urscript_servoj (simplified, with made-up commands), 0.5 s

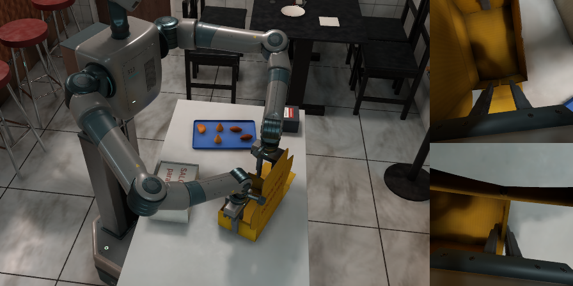R joints 73 26 -99 88 75 -73 66, 612 -119 35, 0 1 -100, 0 -100 -1, 16. L joints 92 23 -122 93 91 -59 -22, 607 121 85, -1 0 -100, -100 2 1, 47. Torso joints 809. Base. Camera 1052 -1014 1371, -38 63 -67, 85 52 0
right: servoj([1.2709, 0.4593, -1.7316, 1.5437, 1.3013, -1.2664, 1.1490])
right: rq_move(222)
left: servoj([1.6050, 0.3965, -2.1315, 1.6244, 1.5814, -1.0227, -0.3788])
left: rq_move(162)
set_torso([0.809])
set_base([0.000, 0.000, 0.0000])

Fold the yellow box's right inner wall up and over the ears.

right: servoj([1.2725, 0.4597, -1.7326, 1.5432, 1.2974, -1.2718, 1.1543])
right: rq_move(243)
left: servoj([1.5897, 0.3934, -2.1418, 1.6185, 1.5614, -1.0089, -0.3712])
set_torso([0.808])
set_base([0.000, 0.000, -0.0003])
